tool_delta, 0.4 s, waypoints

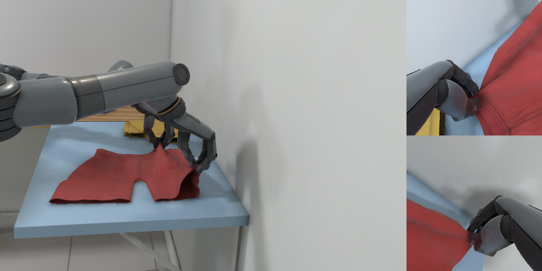R 6 388 934, 1 100 1, 98 -1 21, 0, tips 18 44 120, 24 57 124, 6 58 124, -13 53 121. L -103 434 1173, 1 100 0, -98 1 -21, 1, tips 17 -42 121, 25 -59 124, 6 -60 124, -13 -54 121. Base. Camera 478, 2 32 95, 100 -7 0

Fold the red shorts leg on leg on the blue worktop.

R500466474496499499500t504527485i498481492m500490495r500501500 L499513489505501500499t505472485i498521491m500512495r500499500
